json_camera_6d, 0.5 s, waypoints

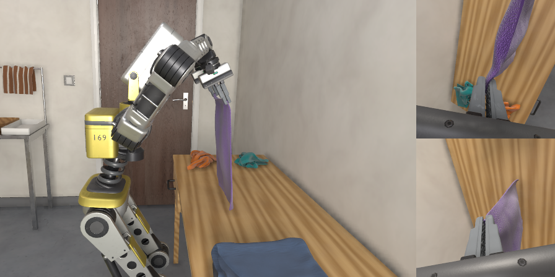R 66 -137 1119, 42 86 29, -89 45 -3, 3. L 28 -194 1354, 42 86 29, -89 45 -2, 4. Base. Camera 1363, 5 -97 -24
{"right": {"position": [0.066, -0.137, 1.119], "rotation": [0.155, 0.246, -0.957, -0.892, 0.451, -0.029], "gripper": 0.003}, "left": {"position": [0.028, -0.194, 1.354], "rotation": [0.150, 0.247, -0.957, -0.893, 0.450, -0.023], "gripper": 0.004}, "base": [0.000, 0.000, 0.000]}

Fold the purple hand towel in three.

{"right": {"position": [0.012, -0.141, 1.108], "rotation": [0.155, 0.247, -0.957, -0.930, 0.362, -0.057], "gripper": 0.001}, "left": {"position": [-0.026, -0.202, 1.344], "rotation": [0.149, 0.253, -0.956, -0.933, 0.355, -0.052], "gripper": 0.000}, "base": [0.000, 0.000, 0.000]}
